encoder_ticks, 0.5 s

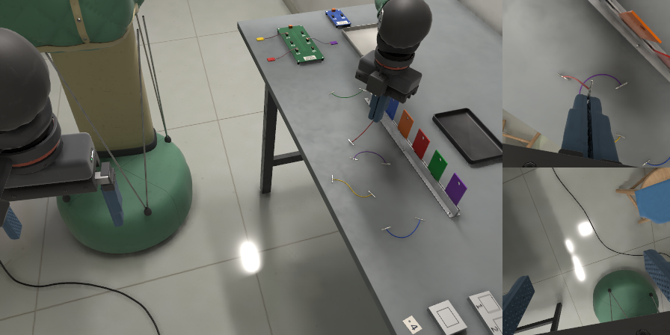R joints 93 9 -79 72 -90 101 -117, 873 133 258, 0 0 -100, 0 -100 0, 110. L joints -39 86 41 110 87 -92 -38, 577 674 105, 0 0 -100, 82 57 0, 1. Torso joints 584. Camera 1208 295 695, -66 12 -74, 17 99 2
3111,2152,1145,2867,1018,3202,718,110,1600,3022,2511,3304,3036,1003,1621,1,584

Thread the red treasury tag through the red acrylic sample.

3111,2153,1146,2869,1019,3202,719,110,1594,3097,2465,3180,3079,1069,1227,0,584
